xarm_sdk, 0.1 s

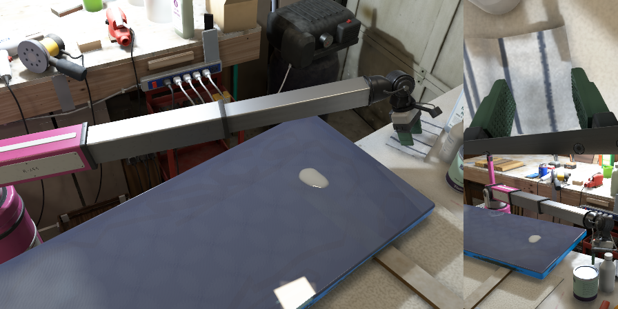R 1245 -458 945, 22 -43 -88, -89 -45 0, 61. Camera 284 -1126 1867, 31 64 -71, 90 -43 1
arm.set_servo_cartesian([1244.8, -458.2, 944.5, -179.9, -28.6, -63.3])
arm.set_gripper_position(548)

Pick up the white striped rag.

arm.set_servo_cartesian([1249.6, -467.3, 926.2, -180.0, -29.1, -63.3])
